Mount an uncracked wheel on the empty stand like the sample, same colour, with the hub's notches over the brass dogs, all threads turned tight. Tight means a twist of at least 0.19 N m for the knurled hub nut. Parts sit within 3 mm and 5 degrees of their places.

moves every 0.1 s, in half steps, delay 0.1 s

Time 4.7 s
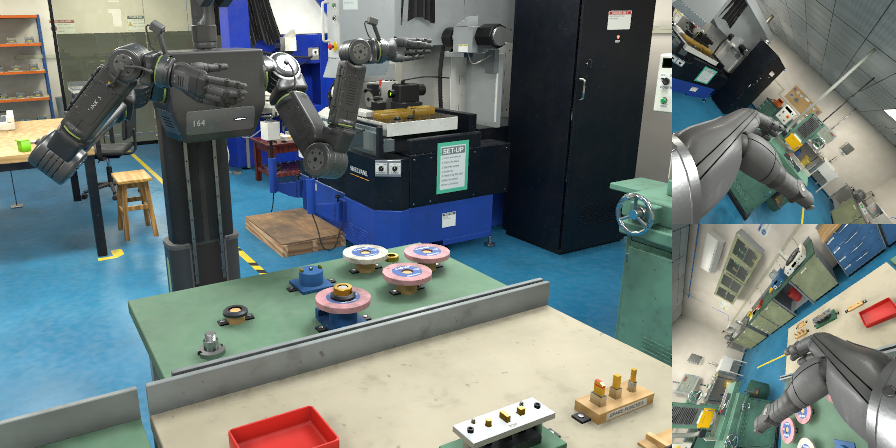C517 R447526573585505553547538421080t513490603i518589604m503590605r489590602l476588586e345566589 L559515686597500477477502403081t513510603i518411604m503410605r489410602l476412586e489588667

hold
hold
hold
hold
hold
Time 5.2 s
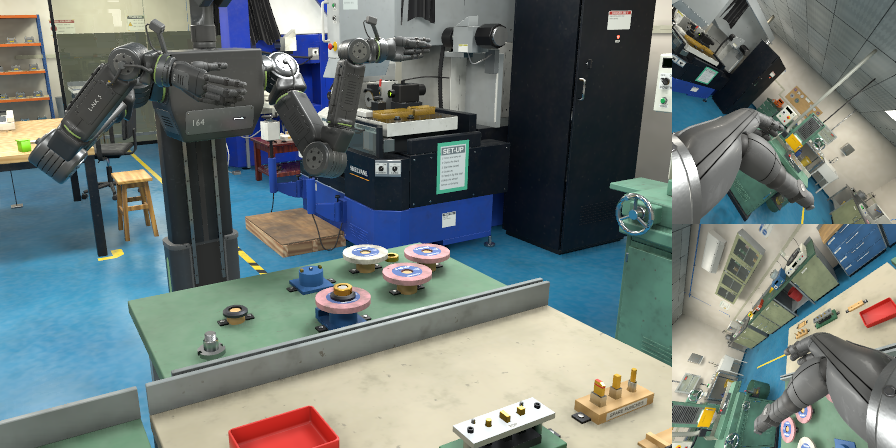C517 R446525574585505553547538420080t513490603i518589604m503590605r489590602l476588586e346566589 L559514687597500477477502403081t513510603i518411604m503410605r489410602l476412586e489588667

hold
L497498506
Rm500499500
Ri498500500m500484499r500491501l500498501
Ri496500500m500463488r500464495l502480506
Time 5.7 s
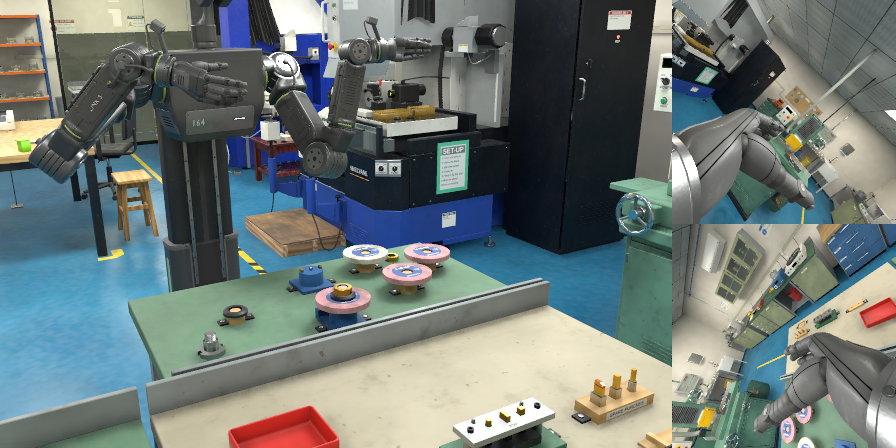C517 R446525574585505553547538420080t513490603i518589604m503589605r489590602l476588586e345566589 L559515687597500477477502403081t513510603i518411604m503410605r489410602l476412586e489588667

Ri496500500m501454468r502447472l505455497
Rm502466464r502458456l506449473
Rm501486474r502482464l503470461
Rl501491472
Rm500499495l500500487
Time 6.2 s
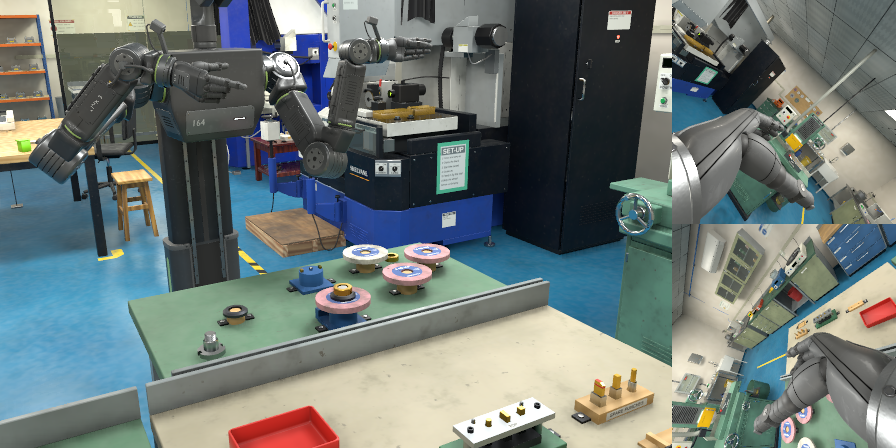C517 R446525574585505553547538420060t513490603i513588604m505537569r491533563l482532564e346566588 L559515686597500477477502403081t513510603i518411604m503410605r489410602l476412586e489588667

Ri499499500m500500496r500501496l501500495
R500508500494496501500t500506501i499494501
R497522496488492500500t500511501i500489501
R493550489471482502500t500513501i500490500
R489578480455472504500t500512500
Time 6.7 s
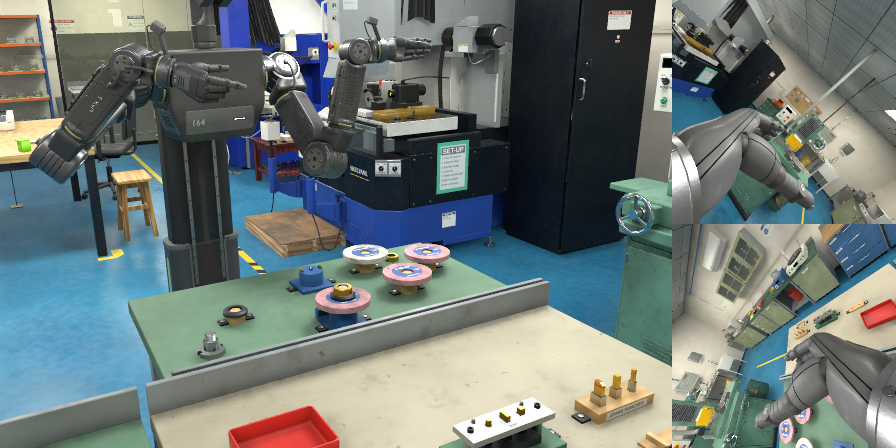C517 R446526573584507554548536420050t513495604i513580607m505537562r492534556l482533550e345567589 L559515686597500477477502403081t513510603i518411604m503410605r489410602l476412586e489588667

R485606474439464506500t500501500i500500499
R484624470430458507500t500514500i500489500m500500499r500500499l500500499
R484632468424454508500t500503500i500498500m500499500r500499500l500501500
R484636470422452508500t500503500i500498500
R484636470420452507500
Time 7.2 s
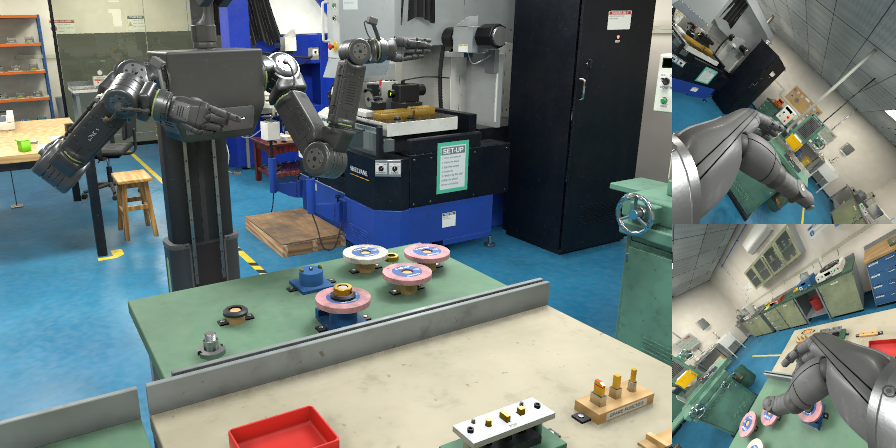C517 R443547568569532565566508425029t513511605i513568606m505537562r492534555l482533550e345573593 L559515686597500477477502403081t513510603i518411604m503410605r489410602l476412586e489588667

R484638472420452507500
R484638472418452507500r500501500l500499500e510506499
R482638471418452509500e508502499
R481638473418452509500e508500497
R481638473420452509500e506498497
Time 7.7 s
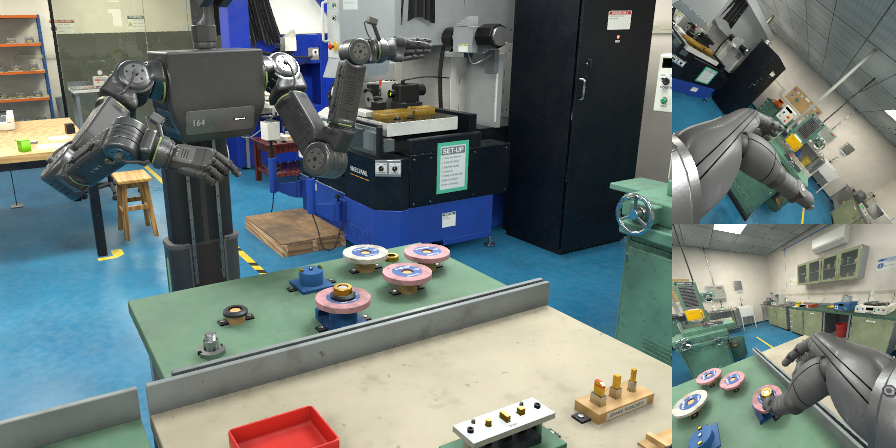C517 R439576561547568556586478455031t513509605i513570606m505536562r492534556l482533550e347577594 L559515686597500477477502403081t513510603i518411604m503410605r489410602l476412586e489588667

R481638475420452507500e508502499
R481640473420452509500
R481640475418452507500
R481640475418452509500
R479642477418452509500
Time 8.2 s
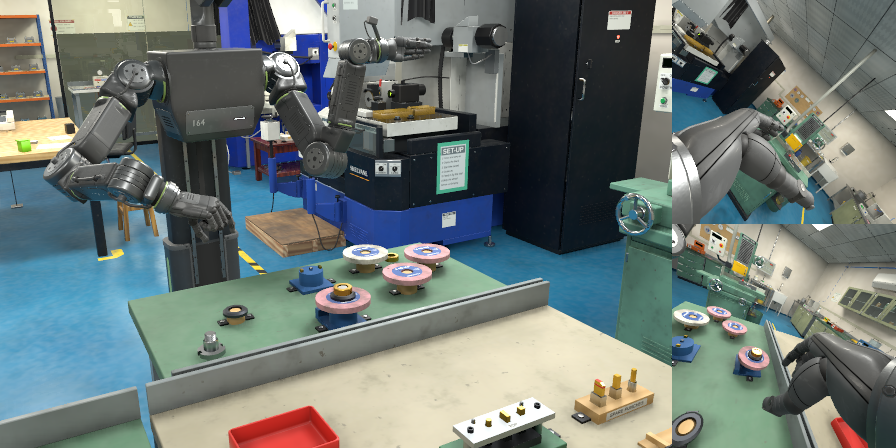C517 R435605555529593524595470500031t513509605i513570606m505536562r492534556l482532550e349579595 L559515686597500477477502403081t513510603i518411604m503410605r489410602l476412586e489588667

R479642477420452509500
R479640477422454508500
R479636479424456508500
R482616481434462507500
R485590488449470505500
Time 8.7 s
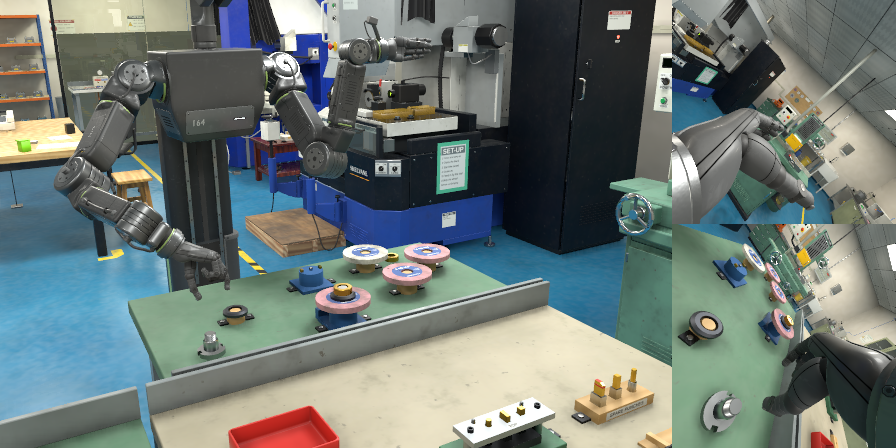C517 R431633548524595481589486543031t513509605i513570606m505536562r492534556l482532550e353585599 L559515686597500477477502403081t513510603i518411604m503410605r489410602l476412586e489588667

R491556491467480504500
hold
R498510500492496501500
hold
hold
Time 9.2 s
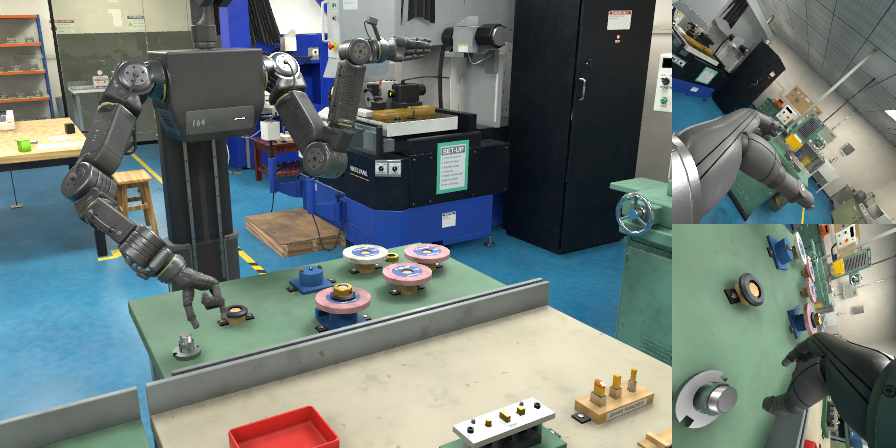C517 R430645545527589463582499557031t513509605i513570606m505536562r492534556l482532550e354588601 L559515686597500477477502403081t513510603i518411604m503410605r489410602l476412586e489588667

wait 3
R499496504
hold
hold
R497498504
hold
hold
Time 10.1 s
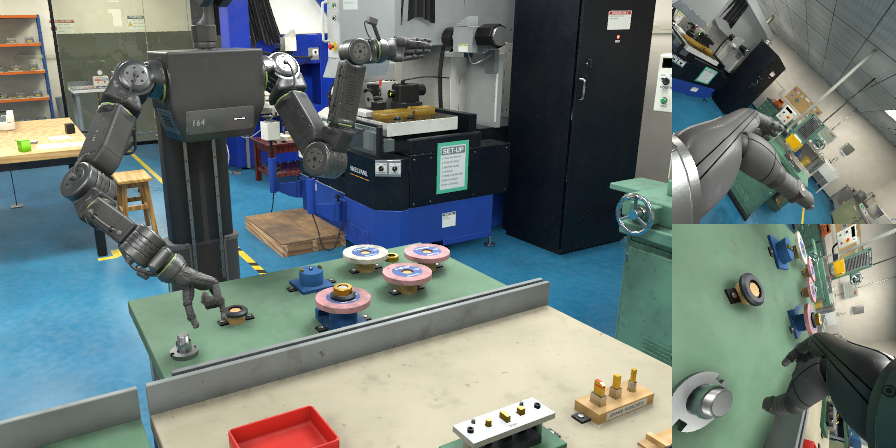C517 R430645545527589462582500557031t513509605i513570606m505536562r492534556l482532550e354588601 L559515686597500477477502403081t513510603i518411604m503410605r489410602l476412586e489588667

hold
R484494502500496500500
R466492499500488500500
R438492498500480500500
R420494495500474500500
R424508496500476500500
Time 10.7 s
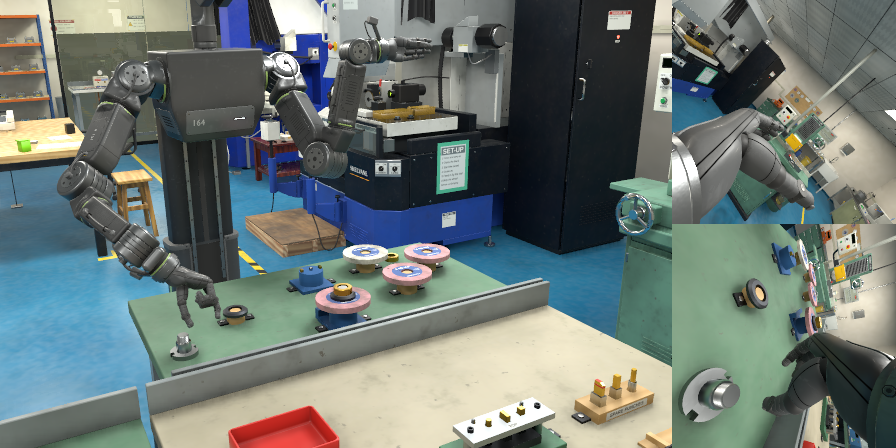C517 R425644545528589464579500561031t513509605i513570606m505536562r492534556l482532550e352587601 L559515686597500477477502403081t513510603i518411604m503410605r489410602l476412586e489588667

R444524498500482500500
R468542500500490500500
R486550502
R496554501
R500550502
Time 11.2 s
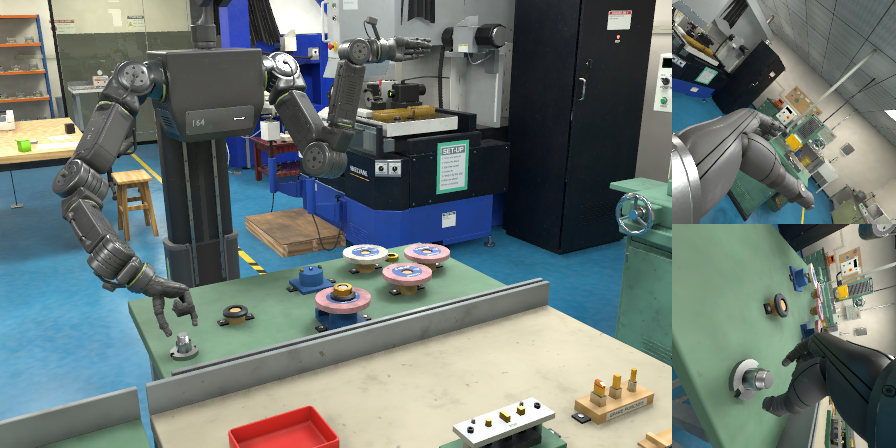C517 R415650544533589467572499570031t513509605i513570606m505536562r492534556l482532550e351586601 L559515686597500477477502403081t513510603i518411604m503410605r489410602l476412586e489588667

R500540502
R500528502
R500516502
hold
hold
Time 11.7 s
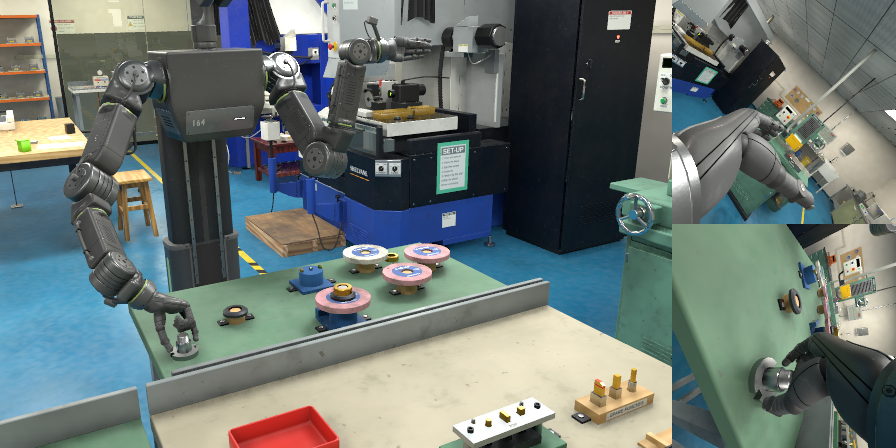C517 R415658544533589467572499570031t513509605i513570606m505536562r492534556l482532550e356588601 L559515686597500477477502403081t513510603i518411604m503410605r489410602l476412586e489588667

hold
Rm501501501
hold
Rt500504500i500496500
hold
Ri500496500m499500500
Rt500504500i500495500
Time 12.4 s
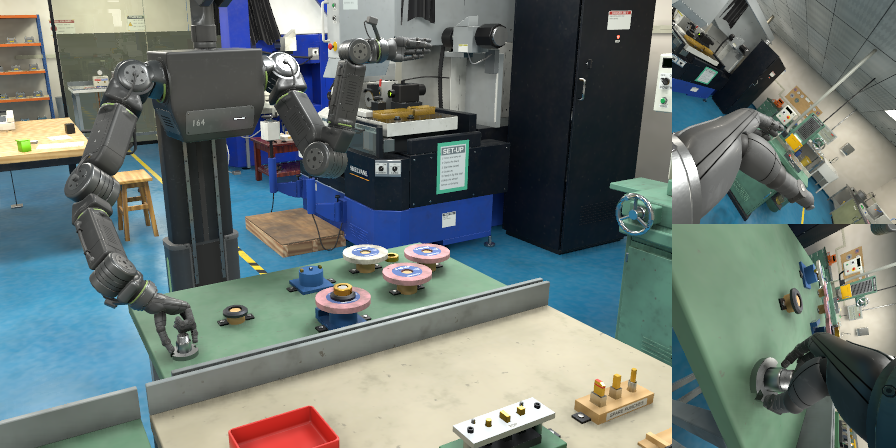C517 R415658544533589467572500570027t513512605i513566606m506537562r492534556l482532550e357588601 L559515686597500477477502403081t513510603i518411604m503410605r489410602l476412586e489588667

Rt500504500i500494500
Rt500504500i500494500
Rt500505500i500494500
Rt500505500i500493500
Rt500505499i500498499
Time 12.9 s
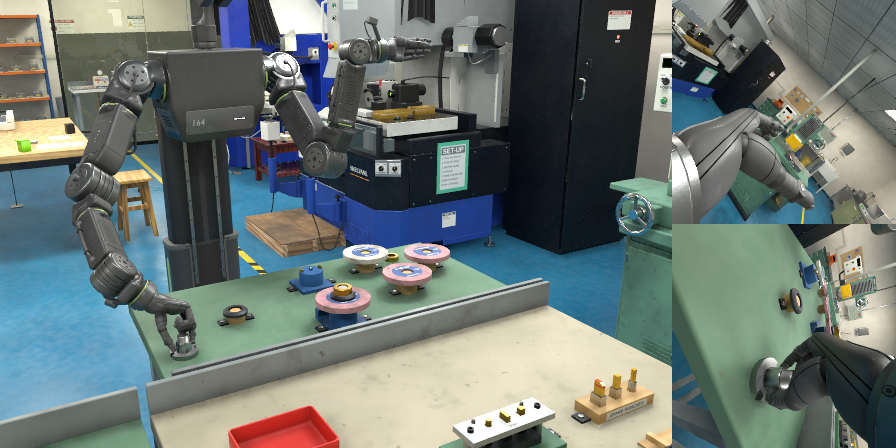C517 R415658544532589467572500570017t513518605i513560606m505537562r492534556l482532550e357588601 L559515686597500477477502403081t513510603i518411604m503410605r489410602l476412586e489588667

Rt500502499i500495499
Rt500510498i501487497m500500499r500500499l500501499
Rt501518495i503479494m500500497r500500497l501500498
Rt502523493i504475491l501500498
Ri504477492m500500497r500500498l501500498
R499494504t502524493m500500497r500500498l501500498
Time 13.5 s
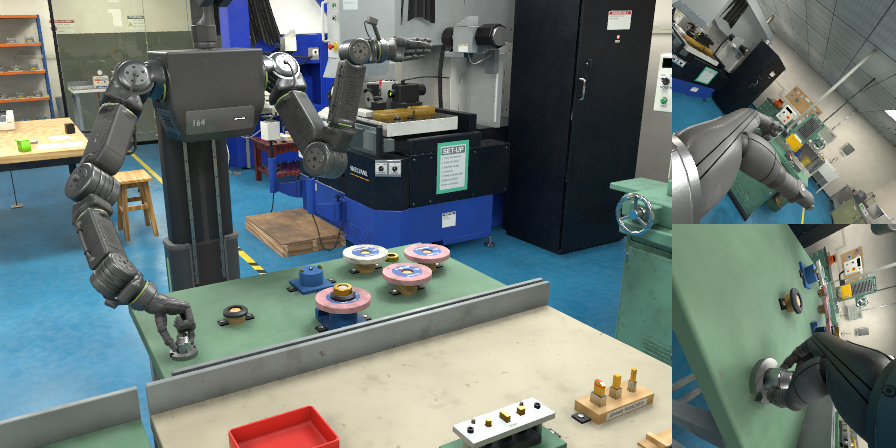C517 R415658544532589467572500570015t513519604i513557606m505537559r492534553l482533548e357588601 L559515686597500477477502403081t513510603i518411604m503410605r489410602l476412586e489588667

R501486506r500500498l500500498
R508474517i501477491m500500497r500500498l500500498
R522456533e456496510
R541448558498502500500t503524492m500500498r500500498l500500498
R559450585498504500500
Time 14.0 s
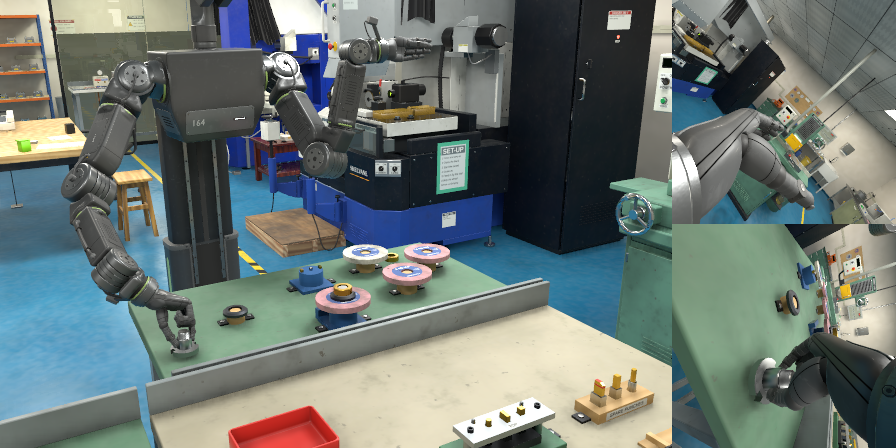C517 R416655546532589467572500570014t513519605i514557606m505537555r492534551l482533546e353588602 L559515686597500477477502403081t513510603i518411604m503410605r489410602l476412586e489588667

R576458609500504500500m500501498r500500498l500501498
R585466620500506498500
R590474627t501523493r500501499
R592478627500506498500
R592480627
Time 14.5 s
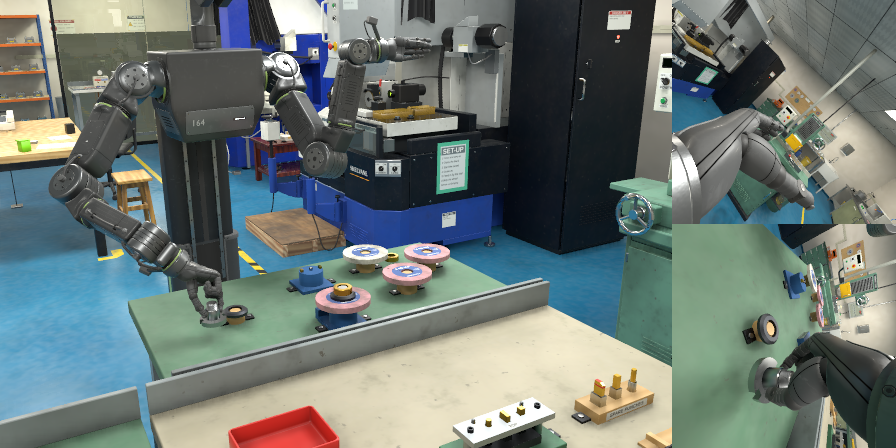C517 R430648565530589465574501567015t515520605i513557606m505538553r492534548l482534543e345590607 L559515686597500477477502403081t513510603i518411604m503410605r489410602l476412586e489588667

R592480627502506498500
R590480627502506498500t500523492r500501499l500501500
R590480627500506498500
R590480627500506498500
R590480627500506498500
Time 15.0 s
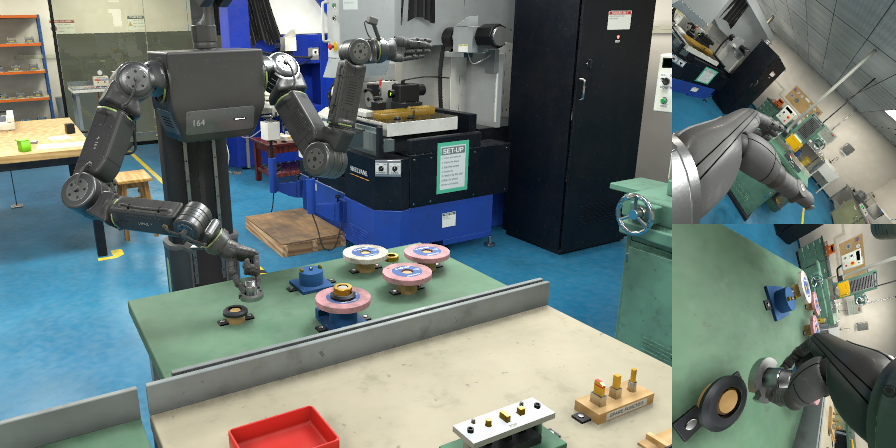C517 R447645590529589464577501564015t515519605i513557606m505538553r492535547l482535543e349596614 L559515686597500477477502403081t513510603i518411604m503410605r489410602l476412586e489588667

R590480627500506498500e572546562
R590480625500506498500e579544569
R590480625
R588480623500506500500
R580484614
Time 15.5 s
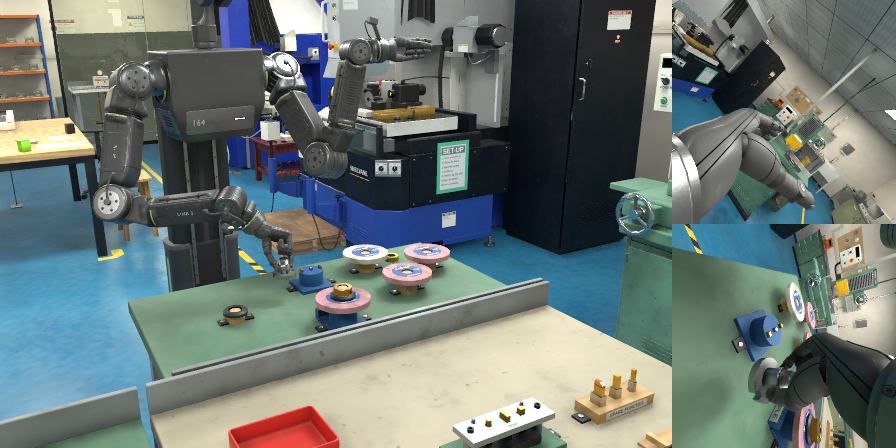C517 R465642614528589463579500561015t514519604i513557606m505538553r492535547l482535543e363605626 L559515687597500477477502403081t513510603i518411604m503410605r489410602l476412586e489588667

R566492594500504500500
R545500569500504498500
R525506540500502498500
R509506519
R501504508
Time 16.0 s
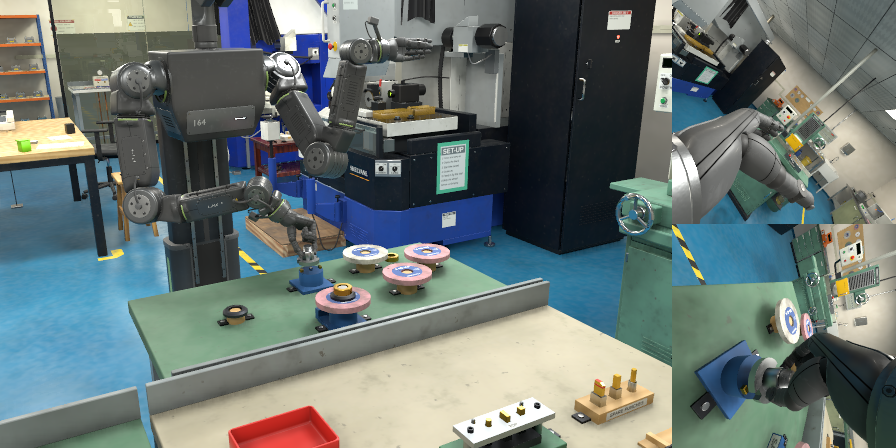C517 R478641632527589462581500559015t514520604i513557606m505538553r492535547l482535543e375609637 L560515687597500477477502403081t513510603i518411604m503410605r489410602l476412586e489588667

hold
Rt499523493r499501499
R498498502
hold
R498498500
